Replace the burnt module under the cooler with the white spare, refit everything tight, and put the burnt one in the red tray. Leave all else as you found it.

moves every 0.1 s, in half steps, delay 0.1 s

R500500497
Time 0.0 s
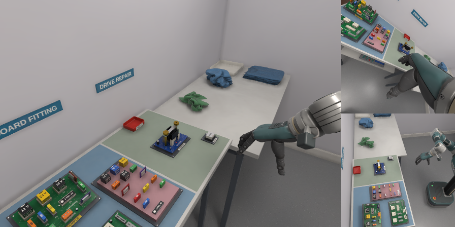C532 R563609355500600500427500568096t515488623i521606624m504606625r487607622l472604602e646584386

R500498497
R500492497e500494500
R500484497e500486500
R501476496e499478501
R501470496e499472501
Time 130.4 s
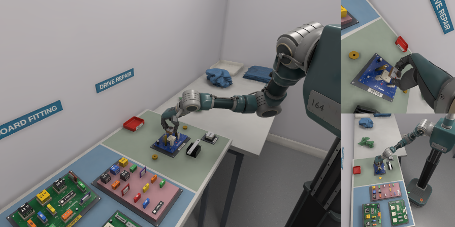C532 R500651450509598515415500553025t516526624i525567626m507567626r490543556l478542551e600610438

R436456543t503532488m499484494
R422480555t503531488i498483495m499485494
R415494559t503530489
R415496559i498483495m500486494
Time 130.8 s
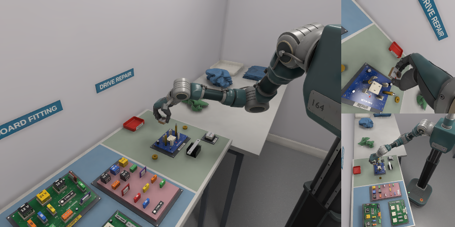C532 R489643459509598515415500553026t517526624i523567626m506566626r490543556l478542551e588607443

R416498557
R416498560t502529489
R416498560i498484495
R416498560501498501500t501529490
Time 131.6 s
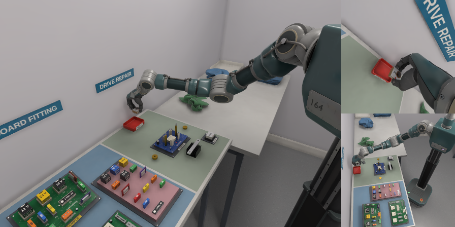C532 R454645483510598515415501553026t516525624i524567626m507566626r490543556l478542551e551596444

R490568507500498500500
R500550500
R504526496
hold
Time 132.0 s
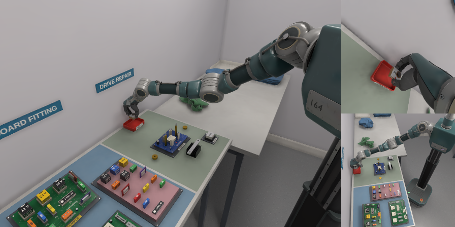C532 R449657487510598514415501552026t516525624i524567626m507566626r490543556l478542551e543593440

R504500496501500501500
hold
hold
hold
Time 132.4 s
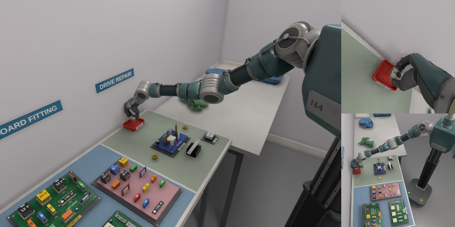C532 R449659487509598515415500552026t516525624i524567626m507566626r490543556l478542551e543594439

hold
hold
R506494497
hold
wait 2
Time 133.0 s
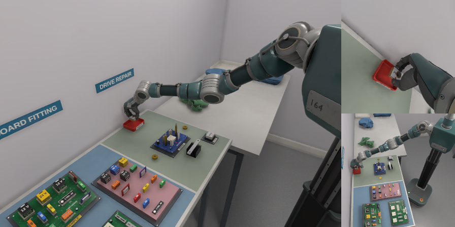C532 R449659486509598515415500552026t516525624i524567626m507566626r490543556l478542551e543594439

R499512496
R494528494499500501500
R496534493
R500526494t501529489m499487495
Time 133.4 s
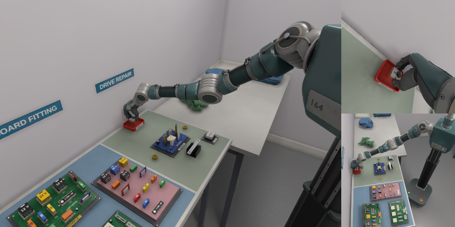C532 R448663486509599514415500552026t516525624i524567626m507566626r490543556l478542551e541593438

R504518499
R506514497
hold
R504500496
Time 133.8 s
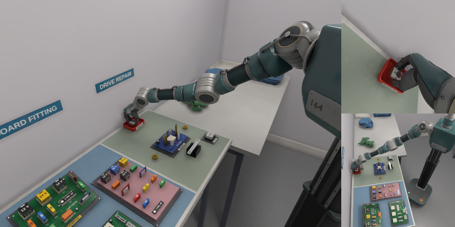C532 R448667486509599514415500552026t515526624i524567626m506567626r490543556l478542551e538592436

hold
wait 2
Rt501515496i499492498m500493498
Rt500501500i500499500m500499500
Rt500499500i500501500m500501500
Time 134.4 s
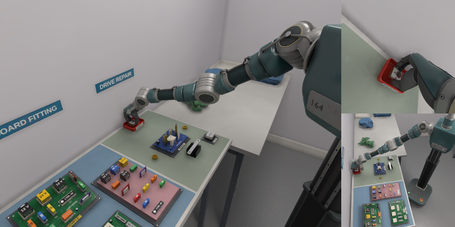C532 R448667486508599515415499552027t515525624i524567626m506567626r490543556l478542551e537592435

Rt500499500i500502500m500502500
Rt500499500i500503500m500503500
Rt500499500i500503500m500504500
Rt500497500i500504500m500506500r500498503l501498502
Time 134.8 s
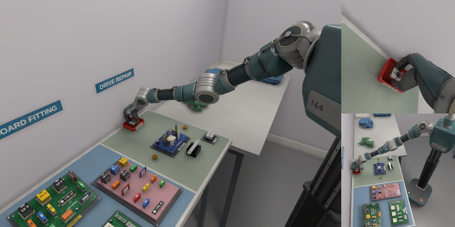C532 R448667486508599515415500552032t515522625i524569626m506568626r490543556l478542551e537592435

Rt500498500m500506500r500497504l500499503
Rt500499500r500498506l501498506
Rm500504500l500499504
R504490499m500504500l500500502
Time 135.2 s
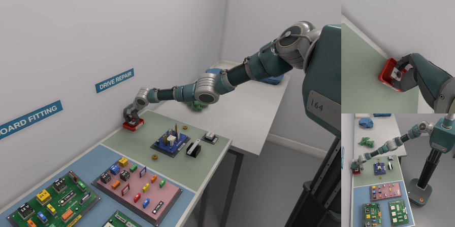C532 R448667486509599515415500552035t515522624i524573626m506572625r490540561l479540556e537592435

R504480499r500500502l500500502
R504466499r500500502
R506460497m500499500r500500502
R504444499m500498500r500500502l500500501
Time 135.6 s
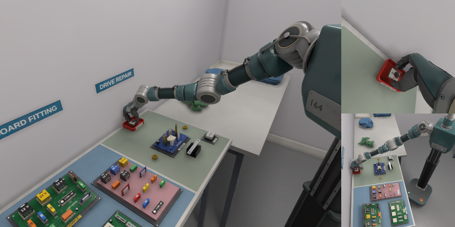C532 R448663486509599514415500552038t515521624i524573626m506575625r490540564l478540558e539593437

R504426499i500499499m500498500
R509408497m500498500l501500501
R520400492
R545416486
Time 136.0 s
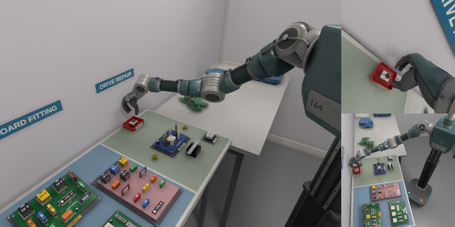C532 R449648486509599515415500552036t515521624i524572625m506573625r490540566l479540559e545594441

R579452478
R605484472e606524536
R613498470l500499500
R612500468
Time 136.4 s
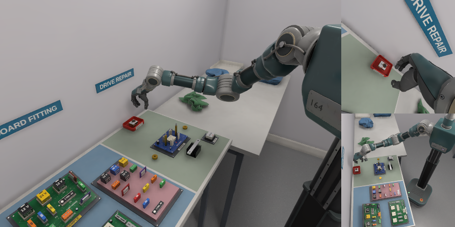C532 R465639482508599515415500552036t515521624i524572625m506572625r490540566l479540559e561597448

R612502468
R612500468500502500500
R613502470
R613502470500502497500
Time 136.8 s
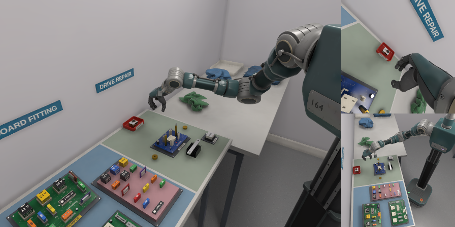C532 R487639475508599515415499553036t515521624i524572625m506572625r490540566l479539559e584601450

R613502470500502497500
R613502470
R613502470e609492471
R613502470499502499500e609484468
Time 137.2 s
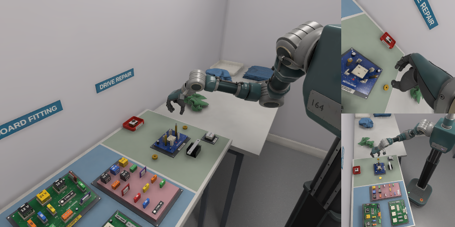C532 R510639469509599515415499553036t515521624i524572625m506572625r490540566l479539559e606603445

R610502470e608478461
R610502470e606472451
R609500468e606466445
R606508468501502499500e602462438
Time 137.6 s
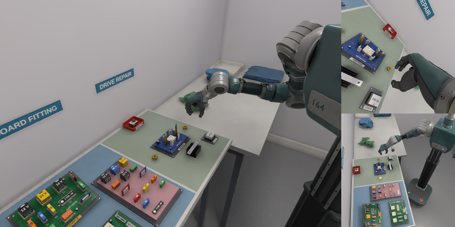C532 R533640463509599514416500554036t515521624i524572625m506572625r490540566l479539559e629599437

R601522471
R575548479
R538578488
R510586496
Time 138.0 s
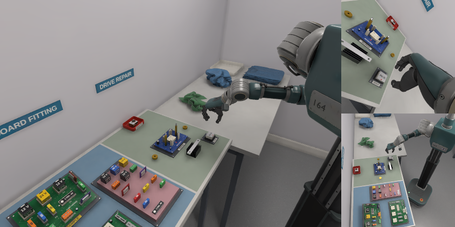C532 R551646459509598515416500555036t515521624i524572625m506572625r490540566l479539559e647592423

R497572497
R497542497
R500518497
hold
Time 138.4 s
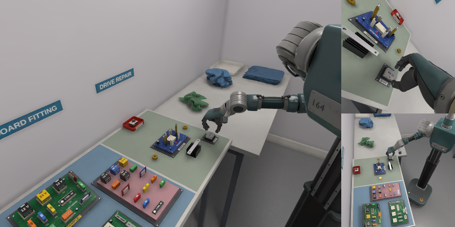C532 R551659458509598514416500555036t515521624i524572625m506572625r490540566l479539559e646596418

hold
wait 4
R496500499
R494502497
hold
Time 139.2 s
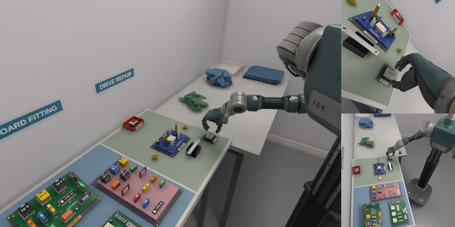C532 R551659458509599514416500555036t515521624i524572625m506572625r490540566l479539559e646596418

hold
hold
R497510500500498500500t500496500i500505500m500505500
R497522500t500495500
R497530500t500496500
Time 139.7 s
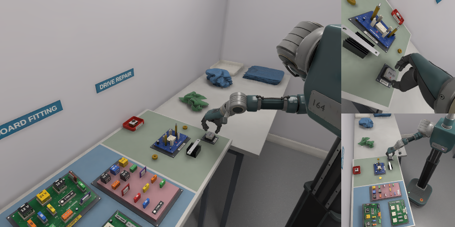C532 R550660458509599514416500555038t515520624i524573625m506573625r490540566l479539559e646596418

R499528499
R497524497
R497518497
R499510499
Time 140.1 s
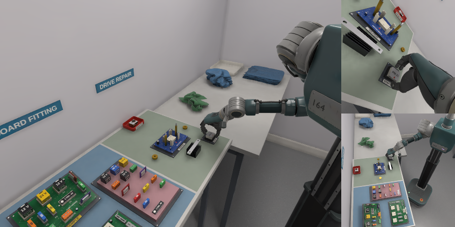C532 R550665459509599514416500554045t515516624i524577625m506577625r490540566l479539559e644598417

hold
R500500497
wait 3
R500498497t500506500i500496500m500496500
R500496497
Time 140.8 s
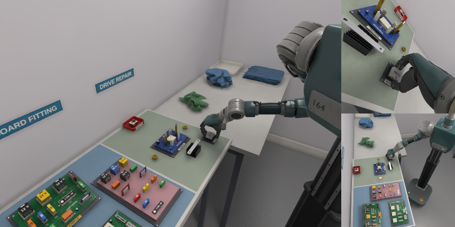C532 R550667459509599514416500554045t515516624i524577625m506577625r490540566l479539559e644599416

Rt500506500i500496500m500496500
Rt500505500i500496500m500496500
Rt500504500m500496500
Rt500504500i500496500m500496500
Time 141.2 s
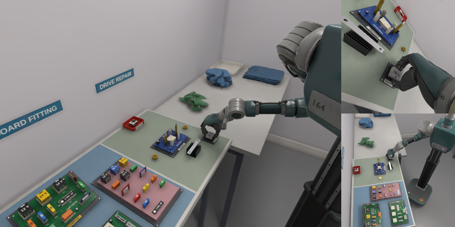C532 R550666459509599514416500554033t515523624i524572625m506572625r490540566l479539559e644599416

Rt500499500i500496500m500496500
Rt500501499i500501500m500499500
Rt501517496i499494499m500493498r500500499l500501499
Rt503532488i498487496m500487494r500500497l500500498
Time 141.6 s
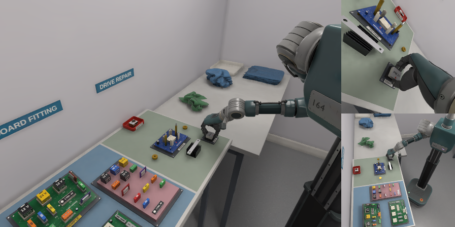C532 R550666459509599514416500554030t515525624i524570625m506569625r490540566l479539559e644599416

Rt505540482i498480494m499481492l501500497
Rr500500497l501501497
R499490499i498479493m499480491r500500497
R499480499r500500497l500500498
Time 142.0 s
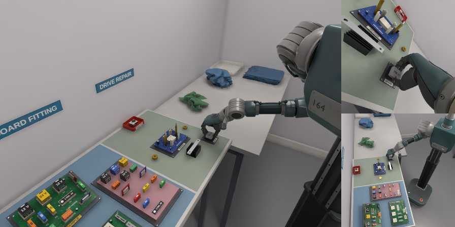C532 R550666459509599514416500554025t515528624i524569625m506569625r490540562l479540556e644599416

R497470497r500500497l500500498
R497462497
R497440497r500501497l500501498
R490420496
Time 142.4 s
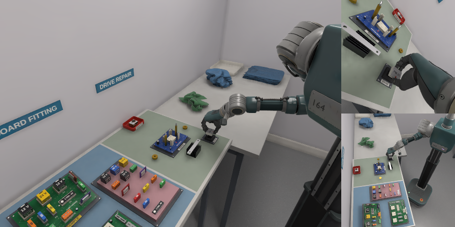C532 R550660459509599514416500554025t515528624i525569625m507569625r490540559l479540554e645597417

R466416491e486492545
R436428487500498500500r500501499l500501498
R408456484
R394482481
